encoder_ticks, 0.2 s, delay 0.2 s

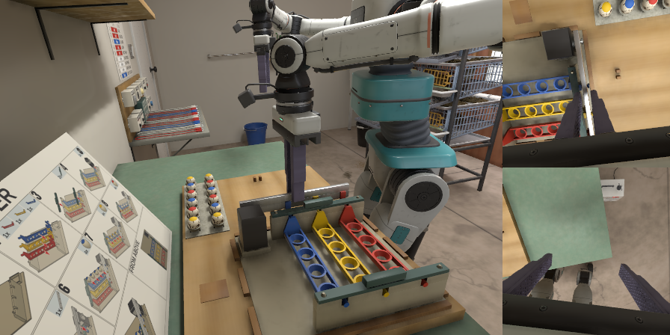R joints 95 28 -79 101 -83 103 -106, 430 -95 247, 0 0 -100, 0 -100 0, 128. L joints 92 95 -99 117 -94 84 -137, 326 456 112, 0 1 -100, 35 -94 -1, 18. Torso joints 385. Base. Camera 323 987 396, 15 -91 -39, -99 -13 -7
3128,2369,1154,3199,1104,3215,843,128,3092,3126,920,3383,980,3001,492,18,385,0,0,2048

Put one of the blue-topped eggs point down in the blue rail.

3127,2369,1153,3197,1103,3215,841,128,3105,3065,959,3335,1009,3045,625,39,385,0,0,2048
